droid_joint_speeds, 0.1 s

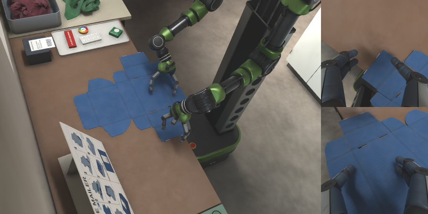R joints -13 -5 75 56 -84 7, 410 25 28, 38 63 -68, 89 -46 6, 95, tips 0 -56 145, 12 55 147, -12 55 147. L joints 15 -7 98 33 -68 95, 493 290 88, 21 20 -96, 53 -84 -5, 76, tips 0 47 145, 12 -46 147, -12 -46 147. Torso joints 772. Base. Camera 967 818 1223, -34 -48 -81, -90 41 14

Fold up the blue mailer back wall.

[-0.15, -0.22, 0.14, -0.14, 0.57, -0.40, 0.24, 0.000, 0.000, 0.000, 0.000, 0.000, 0.000, 0.000, 0.000, 0.000, 0.26, 0.03, -0.19, 0.55, 0.17, 1.18, 0.39, 0.000, 0.000, 0.000, 0.000, 0.000, 0.000, 0.000, 0.000, 0.000, 0.000, 0.000, 0.000, 0.00]
